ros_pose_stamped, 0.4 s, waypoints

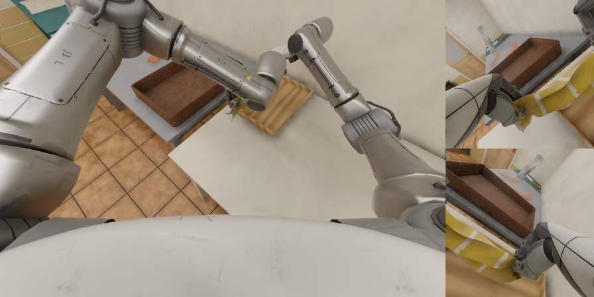R 764 -218 151, 4 -4 -100, 72 69 0, 0, tips 16 37 134, 24 50 134, 6 51 135, -11 51 131. L 595 -61 149, 0 0 -100, -75 -67 0, 0, tips 18 -49 132, 26 -65 135, 6 -65 135, -11 -60 131. Base. Head 0 60. Camera 124 -2 618, 49 0 -87, 0 -100 0
right_pose: {position: {x: 0.7644, y: -0.2176, z: 0.1514}, orientation: {x: 0.392, y: 0.919, z: -0.011, w: 0.026}}
right_gripper: {position: 0.0000}
right_thumb: {thumb_x: 0.0163, thumb_y: 0.0368, thumb_z: 0.1337}
right_index: {index_x: 0.0236, index_y: 0.0498, index_z: 0.1342}
right_middle: {middle_x: 0.0060, middle_y: 0.0514, middle_z: 0.1354}
right_ring: {ring_x: -0.0113, ring_y: 0.0510, ring_z: 0.1309}
left_pose: {position: {x: 0.5953, y: -0.0609, z: 0.1488}, orientation: {x: -0.913, y: 0.408, z: 0.000, w: 0.002}}
left_gripper: {position: 0.0000}
left_thumb: {thumb_x: 0.0185, thumb_y: -0.0489, thumb_z: 0.1316}
left_index: {index_x: 0.0257, index_y: -0.0648, index_z: 0.1352}
left_middle: {middle_x: 0.0063, middle_y: -0.0649, middle_z: 0.1346}
left_ring: {ring_x: -0.0110, ring_y: -0.0602, ring_z: 0.1315}
base: {forward: 0.0000, left: 0.0000, turn_left: 0.000}
head: {pan: 0.001, tilt: 1.053}

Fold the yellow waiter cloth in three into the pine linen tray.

right_pose: {position: {x: 0.7631, y: -0.2177, z: 0.1519}, orientation: {x: 0.392, y: 0.919, z: -0.011, w: 0.026}}
right_thumb: {thumb_x: 0.0182, thumb_y: 0.0560, thumb_z: 0.1274}
right_index: {index_x: 0.0213, index_y: 0.0395, index_z: 0.1297}
right_middle: {middle_x: 0.0063, middle_y: 0.0455, middle_z: 0.1323}
right_ring: {ring_x: -0.0113, ring_y: 0.0508, ring_z: 0.1308}
left_pose: {position: {x: 0.5952, y: -0.0609, z: 0.1498}, orientation: {x: -0.913, y: 0.408, z: 0.000, w: 0.002}}
left_thumb: {thumb_x: 0.0195, thumb_y: -0.0620, thumb_z: 0.1257}
left_index: {index_x: 0.0236, index_y: -0.0534, index_z: 0.1312}
left_middle: {middle_x: 0.0061, middle_y: -0.0606, middle_z: 0.1326}
base: {forward: 0.0000, left: 0.0001, turn_left: 0.001}
head: {pan: 0.000, tilt: 1.052}
